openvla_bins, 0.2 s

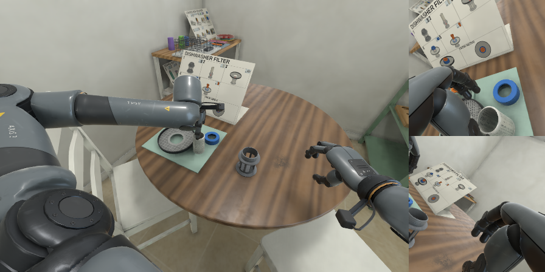R 299 81 459, -2 27 96, -4 -96 27, 41, tips 17 18 123, 26 76 124, 6 76 124, -13 40 67. L -20 -32 643, -1 76 65, -8 65 -76, 77, tips 17 0 124, 28 -93 125, 6 -93 125, -13 -40 67. Base. Head 32 41. Camera 527, 0 -75 -66

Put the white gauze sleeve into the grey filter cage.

128 128 128 128 128 128 110 128 128 128 128 128 128 128 128 128 128 128 128 127 138 135 128 128 128 182 128 128 128 128 128 128 128 129 128 128 128 128 128 128 128 128 128
